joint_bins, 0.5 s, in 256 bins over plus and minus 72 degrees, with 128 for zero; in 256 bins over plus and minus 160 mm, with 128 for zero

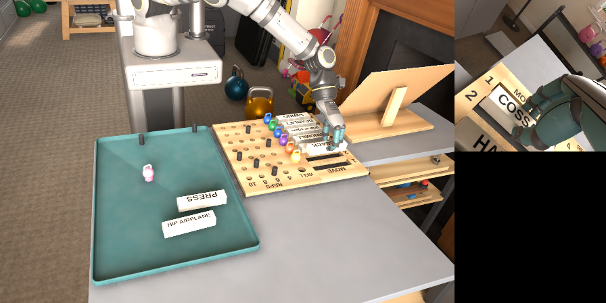R joints -29 68 33 69 94 -50 -82, 498 391 61, 0 0 -100, 100 0 0, 19, tips 13 23 104, 18 55 106, 3 56 106. Torso joints 516. Base. Camera 1096 -95 548, -76 26 -60, 29 96 5

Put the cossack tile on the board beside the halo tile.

127 130 126 128 125 130 133 14 128 128 128 128 128 128 128 128 128 128 128 128 128
